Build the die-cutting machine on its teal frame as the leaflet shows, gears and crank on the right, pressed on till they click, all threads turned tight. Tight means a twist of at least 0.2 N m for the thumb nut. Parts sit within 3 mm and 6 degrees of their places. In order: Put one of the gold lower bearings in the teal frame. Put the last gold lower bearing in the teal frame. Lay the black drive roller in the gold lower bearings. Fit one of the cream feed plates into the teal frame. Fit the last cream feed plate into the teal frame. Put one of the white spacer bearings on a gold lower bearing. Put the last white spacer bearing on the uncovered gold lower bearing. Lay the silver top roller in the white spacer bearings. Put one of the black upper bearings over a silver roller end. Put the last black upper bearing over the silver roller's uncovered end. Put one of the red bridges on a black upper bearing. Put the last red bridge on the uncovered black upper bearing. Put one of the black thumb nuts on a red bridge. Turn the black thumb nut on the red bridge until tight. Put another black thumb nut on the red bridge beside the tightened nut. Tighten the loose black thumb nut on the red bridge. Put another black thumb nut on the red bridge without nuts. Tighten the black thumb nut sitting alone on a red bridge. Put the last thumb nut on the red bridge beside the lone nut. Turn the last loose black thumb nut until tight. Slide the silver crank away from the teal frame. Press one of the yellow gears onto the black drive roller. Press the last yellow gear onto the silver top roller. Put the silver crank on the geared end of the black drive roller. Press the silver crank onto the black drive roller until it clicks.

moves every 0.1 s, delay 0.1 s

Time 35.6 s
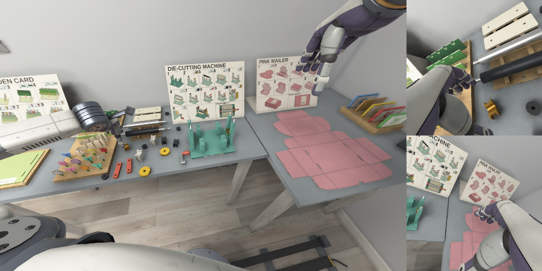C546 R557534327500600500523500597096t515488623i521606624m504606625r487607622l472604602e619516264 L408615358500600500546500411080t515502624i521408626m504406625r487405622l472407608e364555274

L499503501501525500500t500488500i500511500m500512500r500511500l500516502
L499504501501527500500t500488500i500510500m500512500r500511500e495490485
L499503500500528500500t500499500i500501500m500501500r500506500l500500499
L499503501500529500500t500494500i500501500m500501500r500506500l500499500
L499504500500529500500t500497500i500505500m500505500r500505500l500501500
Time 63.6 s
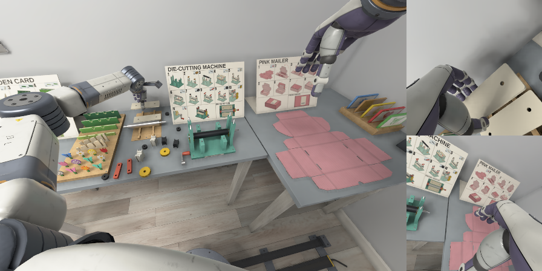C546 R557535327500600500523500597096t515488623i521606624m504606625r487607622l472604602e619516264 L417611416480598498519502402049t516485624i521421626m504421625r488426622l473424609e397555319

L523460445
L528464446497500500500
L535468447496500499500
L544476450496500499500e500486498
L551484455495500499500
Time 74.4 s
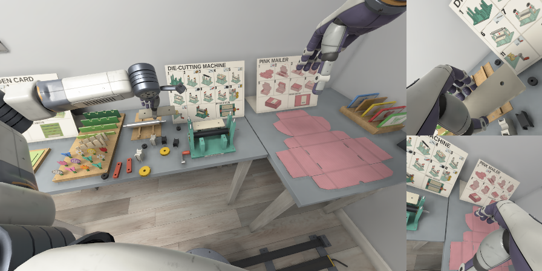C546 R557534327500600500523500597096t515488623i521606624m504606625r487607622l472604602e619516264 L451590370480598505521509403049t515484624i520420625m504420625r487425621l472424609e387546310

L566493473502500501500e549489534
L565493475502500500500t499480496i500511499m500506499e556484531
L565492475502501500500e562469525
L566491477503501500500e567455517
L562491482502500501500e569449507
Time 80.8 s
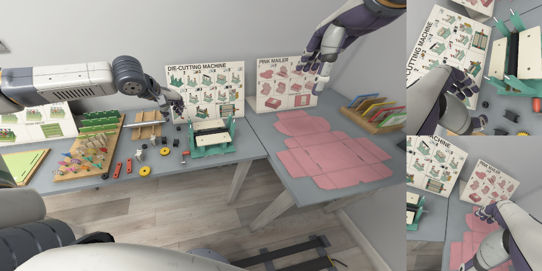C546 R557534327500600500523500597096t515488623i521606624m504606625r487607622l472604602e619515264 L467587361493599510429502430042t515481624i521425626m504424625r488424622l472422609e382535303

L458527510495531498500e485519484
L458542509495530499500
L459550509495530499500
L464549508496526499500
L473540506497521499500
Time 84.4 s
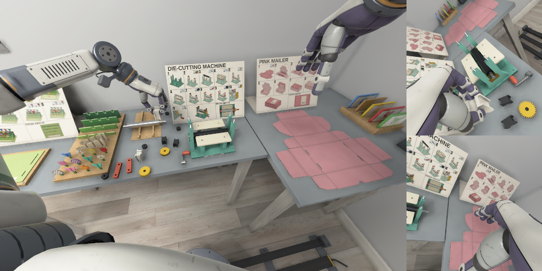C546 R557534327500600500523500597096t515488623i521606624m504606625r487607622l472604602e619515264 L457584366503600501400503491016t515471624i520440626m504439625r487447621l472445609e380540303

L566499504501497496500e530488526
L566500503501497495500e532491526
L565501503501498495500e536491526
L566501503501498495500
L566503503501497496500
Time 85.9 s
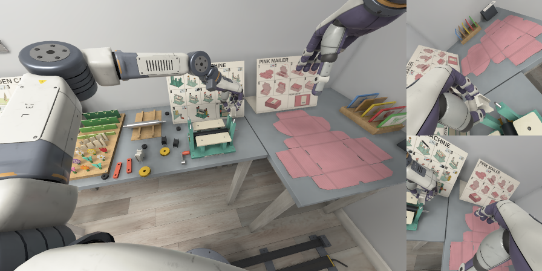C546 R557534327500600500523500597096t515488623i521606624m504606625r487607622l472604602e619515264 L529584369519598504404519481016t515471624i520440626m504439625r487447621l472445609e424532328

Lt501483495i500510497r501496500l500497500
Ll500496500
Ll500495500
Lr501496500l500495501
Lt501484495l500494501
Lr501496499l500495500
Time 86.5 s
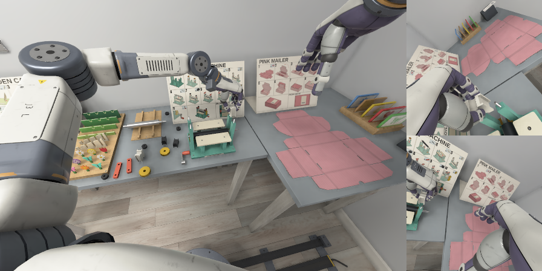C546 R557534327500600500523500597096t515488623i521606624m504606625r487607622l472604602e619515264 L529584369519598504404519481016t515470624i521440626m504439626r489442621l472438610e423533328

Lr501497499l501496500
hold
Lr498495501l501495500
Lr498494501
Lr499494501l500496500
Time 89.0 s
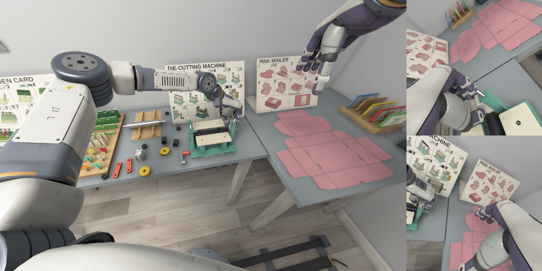C546 R557534327500600500523500597096t515488623i521606624m504606625r487607622l472604602e618515264 L531604370511599499403510477016t515470624i521440627m504439626r488427621l473425609e431538331

L500509500500500501500
L500510500500500502500
L501508500500500503500
hold
hold
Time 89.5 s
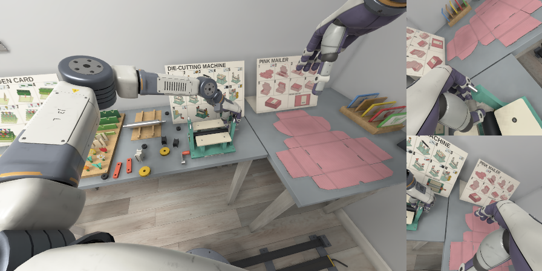C546 R557534327500600500523500597096t515488623i521606624m504606625r487607622l472604602e618515264 L531608370508600499403508477016t515470624i521440627m504439626r488427621l473425609e432540332

hold
Lt500492498i500505499m500503499r500498500l500499500
L500501500t500501500i500501500m500501500r500499500l500499500
Lt500502500i500498500m500498500r500498500l500498500
Lt500504500i500496500m500496500r500496500l500496500
Lt500510500i500485499m500488500r500490500l500490500
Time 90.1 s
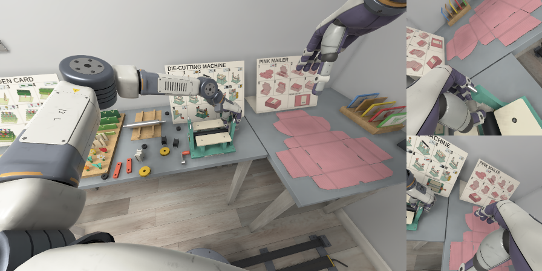C546 R557534327500600500523500597096t515488623i521606624m504606625r487607622l472604602e618515264 L531608370508600499403508477020t515473624i521438627m504437626r488425621l473424609e433540332

Lt500512500i500485498m500488499l500493500
Lt500506500i500490499r500497500l500497500
Lt500501500i500497500r500504500l499504500
Lr500508500l499506500
Li500501500
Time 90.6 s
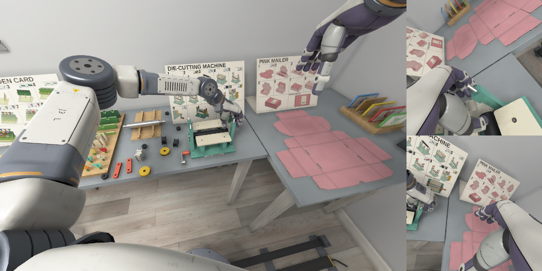C546 R557534327500600500523500597096t515488623i521606624m504606625r487607622l472604602e618515264 L531608370508600499403508477043t515482624i521424626m504425625r488419622l473419609e433540332

Ll500502500
L500499500
L500491500
L500479500
L498463499e496480496
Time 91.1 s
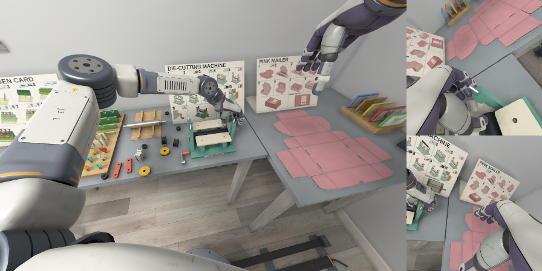C546 R557534327500600500523500597096t515488623i521606624m504606625r487607622l472604602e618515264 L531606370508600499403508477043t515482624i521424626m504425625r488424622l472422609e432540332

L493449498e491473493
L477451494500502501500e476475489
L454470488500503501500e456486485
L435489485500504502500e442498481
L429497484500505502500e439505477
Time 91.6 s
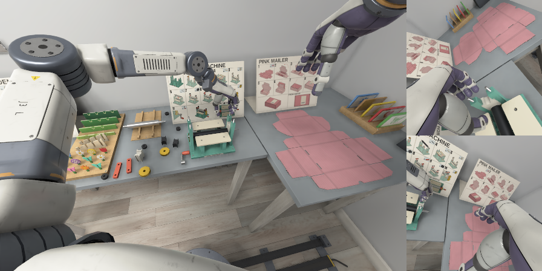C546 R557534327500600500523500597096t515488623i521606624m504606625r487607622l472604602e618515264 L518588367507600499402507480043t515482624i521424626m504425625r488424622l472422609e422530328

L428499483500505502500e439508472
L429499482500505502500e442510468
L430500482500505502500e446513465
L429501482499505502500e450515462
L429504483499505502500e454518460
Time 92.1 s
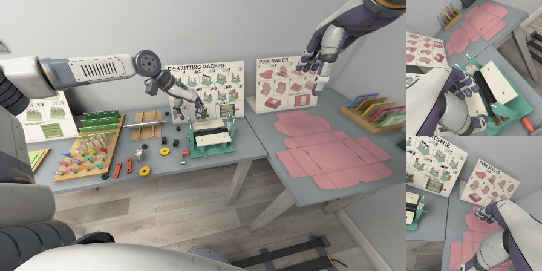C546 R557534327500600500523500597096t515488623i521606624m504606625r487607622l472604602e618516264 L483587358504600500401504488043t515482624i521424626m504425625r488424622l472422609e392534313

L429510483500505502500e459520459
L434521483500505502500e465522460
L440533485500505502500e473522465
L444543487499504502500
L447548487500504502500
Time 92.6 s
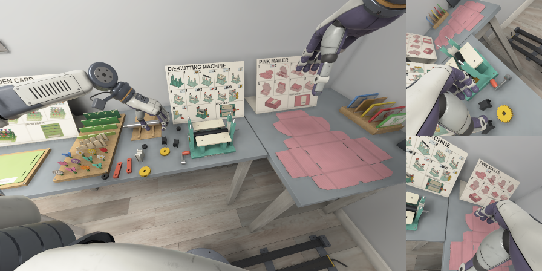C546 R557534327500600500523500597096t515488623i521606624m504606625r487607622l472604602e619516264 L450597350502600500400502496043t515482624i521424626m504425625r488424622l472422609e373544293

L454544488500503502500
L463536491500503501500
L473525494500502501500
L483516496
L490509498
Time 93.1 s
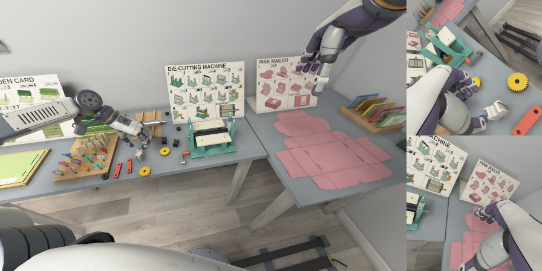C546 R557534327500600500523500597096t515488623i521606624m504606625r487607622l472604602e619516264 L430615346500600500400500501043t515482624i521424626m504425625r488424622l472422609e366552281

L496504499
hold
hold
hold
L500508497t500496500i500506500m500504500r499505500l500506500
L500515494
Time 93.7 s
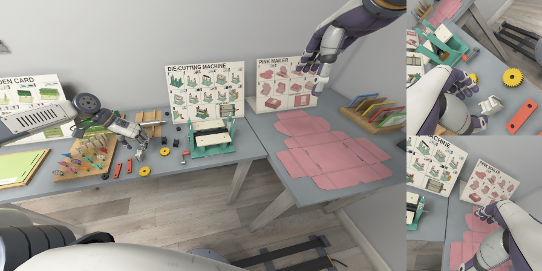C546 R557534327500600500523500597096t515488623i521606624m504606625r487607622l472604602e619516264 L428617345500600500400500501042t515482624i521425626m504425625r488424622l472422609e365552280

L500520493t500496500i500506500m500504500r500505500l500505500
L500519496t500496500i500506500m500504500r500505500l500505500
L500517497t500496500i500506500m500504500r500505500l500505500
L500511499t500496500i500506500m500504500r500505500l500505500
L500506500t500496500i500506500m500504500r500505500l500505500
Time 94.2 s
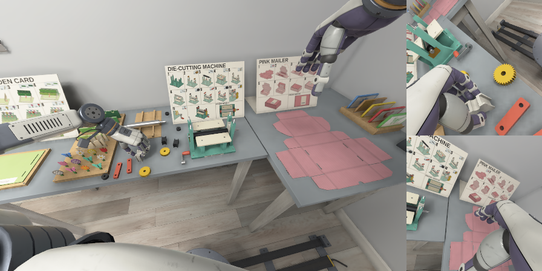C546 R557534327500600500523500597096t515488623i521606624m504606625r487607622l472604602e619516264 L428625343500600500400500501027t515475624i521435626m504432625r487433622l472432609e365553279

Lt500496500i500506500m500504500r500505500l501505500
Lt500496500i500507499m500504500r500505500l501505500
Lt499500500i500502499m500504500r500505500l500505500
Lm500504500r500505500l500505500
Lm500504500r500505500l500505500
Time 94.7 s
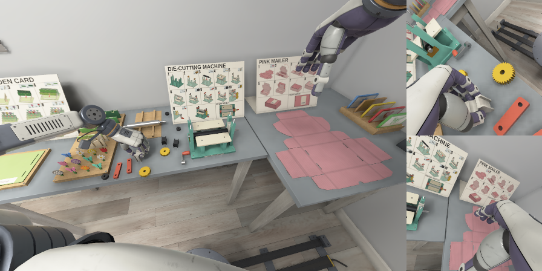C546 R557534327500600500523500597096t515488623i521606624m504606625r487607622l472604602e619516264 L428626343500600500400500501020t515473625i522440626m504438625r487441622l472440609e366553280

Lt500499500m500502500r500505500l500505500
L500498500t501491498i499503499m500500499r500501500l500501500
L500489500t502484496i499506498m500501499l500499500
L500475500t502480494i499509497m500504498
L500458500t501483495i500510497m500505498
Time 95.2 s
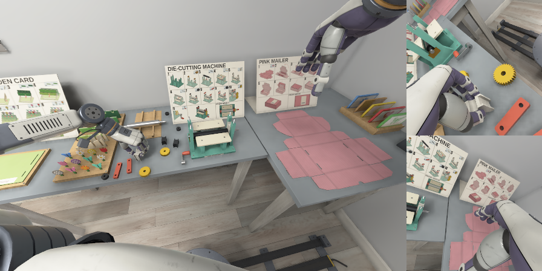C546 R557534327500600500523500597096t515488623i521606624m504606625r487607622l472604602e619516264 L429624343500600500400500501017t515471624i521440625m504438625r487445622l472443609e365553279

L501445499i500511497m500506498
L501437500i499512496r500501500
L504436501i499511496
L517442506499498498500
Re500501500 L534455511500496497500e509485522
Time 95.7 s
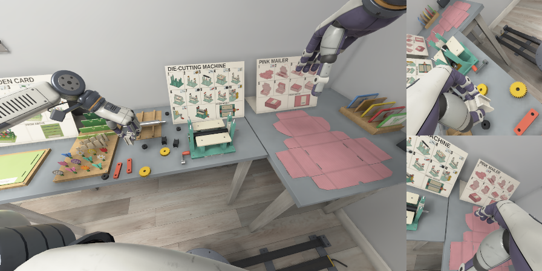C546 R557534327500600500523500597096t515488623i521606624m504606625r487607622l472604602e619516264 L430595343500600501400500500016t515470624i521440626m504439625r487445622l472443609e364552276

L549473517500495495500
L558488520501494494500
L561498520500494494500
L562500520500494493500
L561500520501494493500e525486535
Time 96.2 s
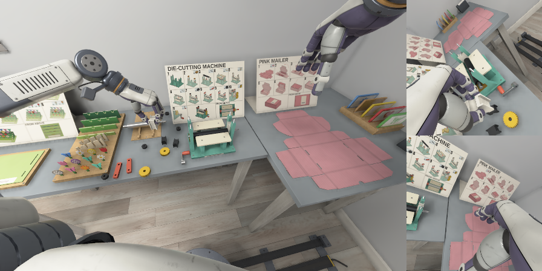C546 R557534327500600500523500597096t515488623i521606624m504606625r487607622l472604602e618516264 L456584352509600501401509491016t515470624i521440626m504439625r487445622l472443609e371544291

L559500519501493493500e526488533
L548499516501494495500e524489527
L536500512501496496500
L524501509501497497500
L515501506501498497500
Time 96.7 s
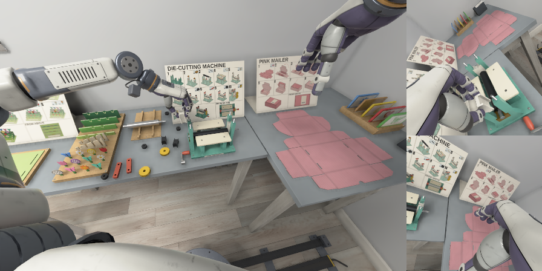C546 R557534327500600500523500597096t515488623i521606624m504606625r487607622l472604602e618515264 L480584359517599503403517483016t515470624i521440626m504439625r487445622l472443609e383538306

L507500503
hold
hold
hold
Li500509497r501496500l500496500
Ll500495501
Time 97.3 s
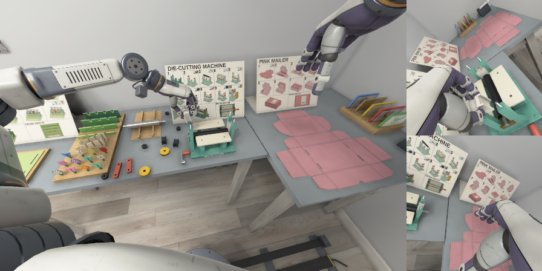C546 R557534327500600500523500597096t515488623i521606624m504606625r487607622l472604602e618515264 L483584361519598504404519481016t515470624i521440626m504439625r487445622l472443609e386538308

Lt500484496i499509497l500495501
Lr501497500l500495500
Lr500497500l501496500
Lt501484495r500497499l501496500
Lr500497499l501495500
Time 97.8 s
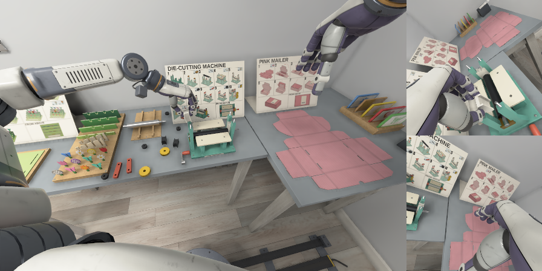C546 R557534327500600500523500597096t515488623i521606624m504606625r487607622l472604602e618515264 L483584361519598504404519481016t514470624i521440626m504439625r489439622l473435610e386538308

hold
hold
L500507501499497498500
L500514501498494497500
L499517500498495498500
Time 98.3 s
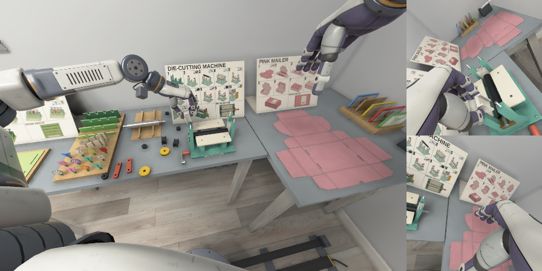C546 R557534327500600500523500597096t515488623i521606624m504606625r487607622l472604602e618515264 L483586361520598503404520479016t514470624i521440626m504438625r489437621l473430610e385538308

L500513500
L500509500500499500500
L501507500
L504504500499500503500
L507502501498500508500e513486510
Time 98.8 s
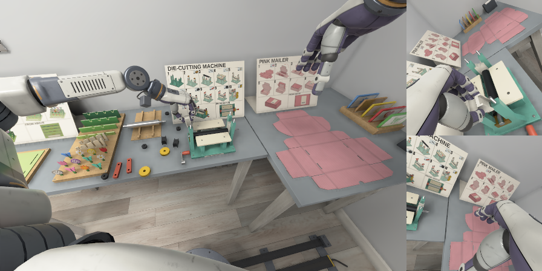C546 R557534327500600500523500597096t515488623i521606624m504606625r487607622l472604602e618515264 L483591361521598503406521475016t514470624i521440626m504438625r489437621l473430610e384541307

L509502502498500513500e520479514
L508504502498500515500e523479515
L505510501498500511500e517488511
L501516500499500506500
L499522500499500503500
